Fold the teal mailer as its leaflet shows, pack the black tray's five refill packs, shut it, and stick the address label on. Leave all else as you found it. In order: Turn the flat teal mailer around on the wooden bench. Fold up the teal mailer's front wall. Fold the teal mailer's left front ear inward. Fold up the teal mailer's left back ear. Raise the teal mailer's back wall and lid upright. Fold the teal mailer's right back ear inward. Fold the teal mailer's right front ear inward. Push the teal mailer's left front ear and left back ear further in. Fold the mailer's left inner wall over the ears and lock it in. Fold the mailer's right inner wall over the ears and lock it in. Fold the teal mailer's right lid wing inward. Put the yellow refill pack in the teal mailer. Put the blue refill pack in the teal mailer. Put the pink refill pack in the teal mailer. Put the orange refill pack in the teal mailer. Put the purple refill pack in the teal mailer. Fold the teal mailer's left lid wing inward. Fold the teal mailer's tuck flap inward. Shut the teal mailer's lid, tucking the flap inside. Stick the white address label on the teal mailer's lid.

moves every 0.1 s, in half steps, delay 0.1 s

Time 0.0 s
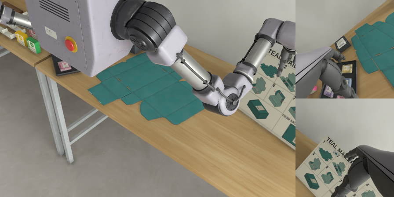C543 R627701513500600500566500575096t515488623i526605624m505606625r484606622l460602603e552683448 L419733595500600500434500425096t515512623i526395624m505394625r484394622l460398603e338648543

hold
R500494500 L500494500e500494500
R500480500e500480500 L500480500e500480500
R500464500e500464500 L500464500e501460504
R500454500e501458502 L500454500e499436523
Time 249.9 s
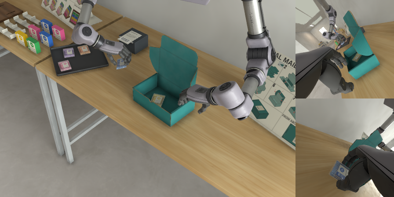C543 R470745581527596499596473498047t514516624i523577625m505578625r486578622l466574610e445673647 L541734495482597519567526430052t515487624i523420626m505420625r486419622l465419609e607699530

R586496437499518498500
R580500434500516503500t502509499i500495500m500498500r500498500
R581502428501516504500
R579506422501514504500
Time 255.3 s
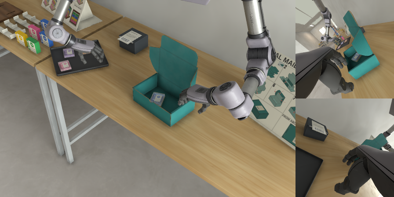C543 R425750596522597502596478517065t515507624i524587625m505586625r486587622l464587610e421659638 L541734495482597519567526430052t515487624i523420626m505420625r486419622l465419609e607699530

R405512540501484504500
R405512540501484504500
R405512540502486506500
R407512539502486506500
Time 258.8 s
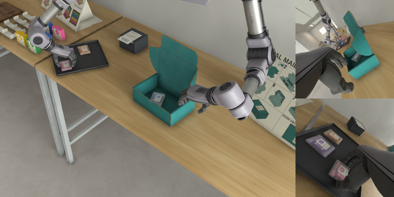C543 R390771614500600501593500538050t515514624i523579625m505579625r486578622l466575609e420671626 L541734495482597519567526430052t515487624i523420626m505420625r486419622l465419609e607699530

Rt500510499
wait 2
R503472498502500496500t501511499m500497500l500499500
R510442493503500490500
R526428481505500484500
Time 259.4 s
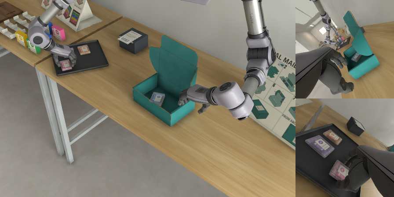C543 R391765613503600502592496538047t515516624i523578625m505578626r487577621l466574609e418666629 L541734495482597519567526430052t515487624i523420626m505420625r486419622l465419609e607699530

R549432469509500479500
R568440460508502477500
R577448456506506478500
R584462456505510484500
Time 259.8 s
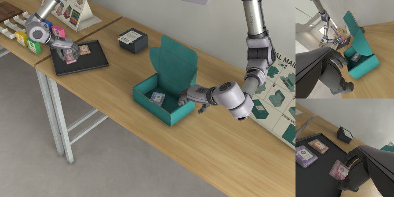C543 R403752607516598507591482536047t515516624i523578625m505578626r487577621l466574609e417660633 L541734495482597519567526430052t515487624i523420626m505420625r486419622l465419609e607699530

R591476455503514488500
R600486457501516492500
R598492458501518494500
R598494458499520496500
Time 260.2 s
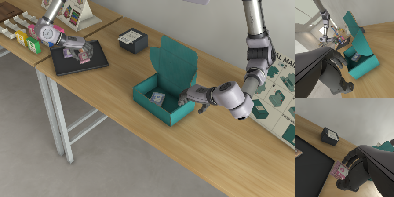C543 R423748598524597507593475527046t515517624i523578625m505578626r487577621l466574609e420660637 L541734495482597519567526430052t515487624i523420626m505420625r486419622l465419609e607699530

R601494458499520496500
R599494460500520497500
R600494457499520498500
R598494458498520497500
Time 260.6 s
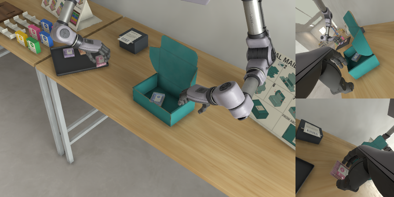C543 R448746587526596504596474511046t515517624i523578625m505578626r487577621l466574609e428664642 L541734495482597519567526430052t515487624i523420626m505420625r486419622l465419609e607699530

R598494458499520496500
R598494458500518497500
R599494455499518498500
R597494453499520498500
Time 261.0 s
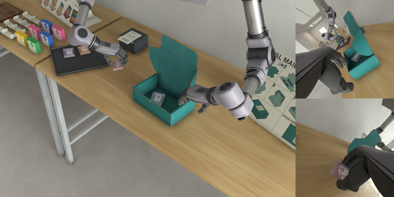C543 R467745579527596500596473500046t515517624i523578625m505578626r487577621l466574609e443673645 L541734495482597519567526430052t515487624i523420626m505420625r486419622l465419609e607699530

R593496451500518497500
R589500445500516500500
R584502439500516503500
R581504428501516504500
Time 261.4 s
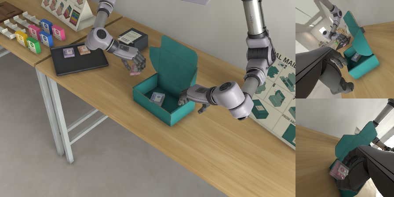C543 R489745566526596496595473485046t515517624i523578625m505578626r487577621l466574609e465684642 L541734495482597519567526430052t515487624i523420626m505420625r486419622l465419609e607699530

R574508426502514506500
R569518425502512509500
R563530434502512513500
R546550451503508518500
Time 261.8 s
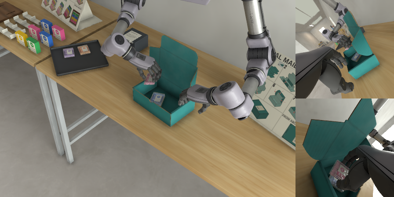C543 R503748552520598495595479477046t515517624i523578625m505578626r487577621l466574609e492693629 L541734495482597519567526430052t515487624i523420626m505420625r486419622l465419609e607699530

R525566474505504521500
R510566490507502520500i500493500m500497499l500499500
R503552498505500516500
R500542500502500513500
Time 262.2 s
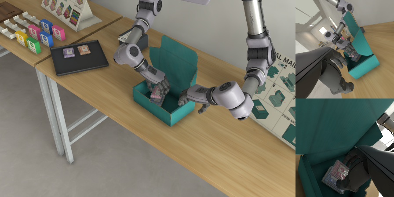C543 R508762547505600500596496473046t515516624i523578626m505578625r487577621l466573609e501694622 L541734495482597519567526430052t515487624i523420626m505420625r486419622l465419609e607699530

R501532502502500509500
R501518502501500504500
hold
hold
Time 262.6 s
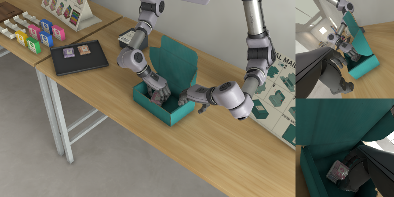C543 R508767547500600500596500473046t515516624i523577626m505578625r487577621l467573609e503694622 L541734495482597519567526430052t515487624i523420626m505420625r486419622l465419609e607699530

Rt501507499i500495499
Rt500502500i500498500m500499500
Rt500499500i500501500m500501500r500501500
Rl500501500
Ri500501500m500501500r500502500l500502500
Rt500499500i500501500m500501500
Rt500498500i500503500m500503500r500503500l499504500
Rt500494500i501507500m500507500r499506500l498508500
Rt501493500i501508500m500508500r499507500l498511500
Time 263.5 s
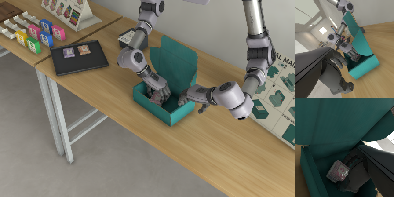C543 R508767547500600500596500473056t514512625i524583626m505582625r486581621l465578609e503694622 L541734495482597519567526430052t515487624i523420626m505420625r486419622l465419609e607699530

Ri500504500m500504500
Rt500498500l499504500
hold
hold
hold
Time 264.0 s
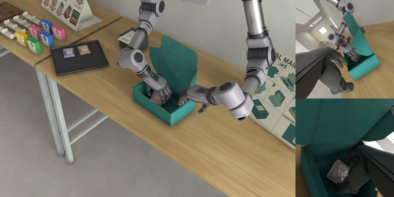C543 R508767547500600500596500473065t515507625i524587626m505587625r486586621l464587610e503694622 L541734495482597519567526430052t515487624i523420626m505420625r486419622l465419609e607699530

R500496500
R500470500498500494500
R497442502495500486500
R489424508493500478500
R477420519493496470500
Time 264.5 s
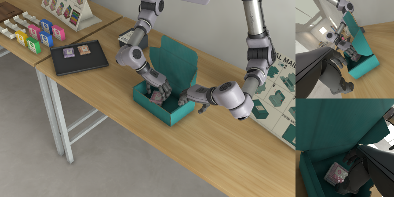C543 R507756548510599497596490473065t515507625i524587626m505587625r486586621l464587610e499693625 L541734495482597519567526430052t515487624i523420626m505420625r486419622l465419609e607699530

R456436545494492475500
R437462566497490482500
R429478579498488487500
R428488578498486491500
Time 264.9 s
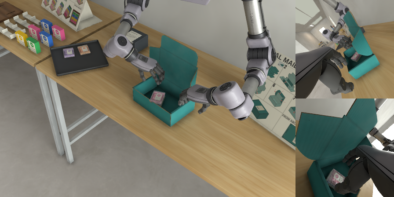C543 R498746558524597495595476480065t515507625i524587626m505587625r486586621l464587610e475689638 L541734495482597519567526430052t515487624i523420626m505420625r486419622l465419609e607699530

R426494579499486496500
R426498579499486498500
R425502580500486500500
R427506576500486500500
